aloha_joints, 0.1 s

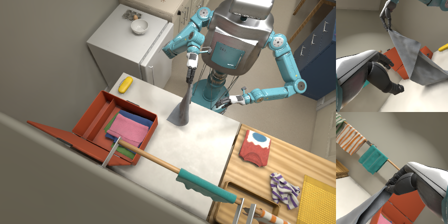R joints 74 23 -32 115 26 -90 37, 583 -119 453, 58 15 -80, 79 15 59, 0, tips 16 39 125, 22 49 125, 4 48 125. L joints 50 53 -54 116 52 -15 12, 528 91 242, 46 -54 -70, -46 53 -72, 66, tips 15 -6 124, 21 -87 126, 4 -87 125. Torso joints 316. Base. Camera 1135 9 1278, -38 -17 -91, -44 90 2
[0.864, 0.919, -0.936, 2.023, 0.911, -0.268, 0.213, 0.68, 0.015, -0.006, 0.124, 0.021, -0.087, 0.126, 0.004, -0.087, 0.125, 1.297, 0.404, -0.563, 2.011, 0.451, -1.565, 0.649, 0.00, 0.016, 0.039, 0.125, 0.022, 0.049, 0.125, 0.004, 0.048, 0.125, 0.316, 0.000, 0.000, 0.000]

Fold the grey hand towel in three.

[0.864, 0.919, -0.936, 2.023, 0.911, -0.267, 0.213, 0.68, 0.015, -0.006, 0.124, 0.021, -0.087, 0.126, 0.004, -0.087, 0.125, 1.331, 0.358, -0.620, 1.997, 0.341, -1.669, 0.724, 0.00, 0.019, 0.072, 0.109, 0.018, 0.028, 0.115, 0.005, 0.040, 0.120, 0.316, 0.000, 0.000, 0.000]
